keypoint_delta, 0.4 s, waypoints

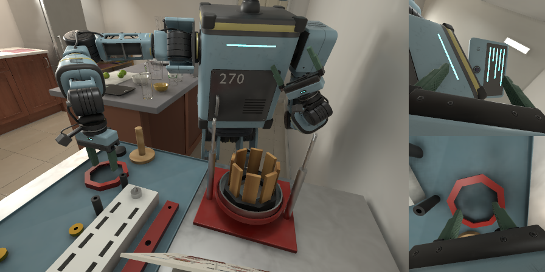R -301 403 501, 0 100 0, -95 0 31, 62. L 281 102 677, -59 -79 14, 63 -56 -53, 110. Base. Camera 1337, 2 50 87, 100 -3 0

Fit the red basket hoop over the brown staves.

R500521500 L500500500 B500500500
